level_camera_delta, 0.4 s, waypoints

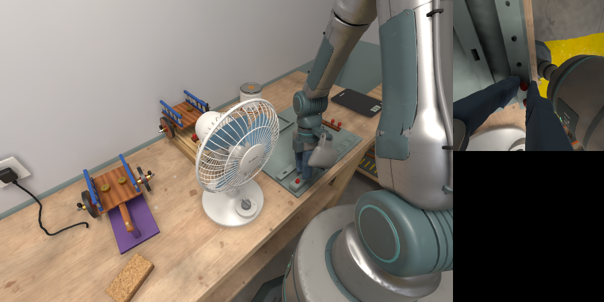R 245 598 484, 8 95 -30, 24 -31 -92, 17. Base. Camera 658, -3 70 71, 100 4 0

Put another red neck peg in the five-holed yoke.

R500505499500500500500
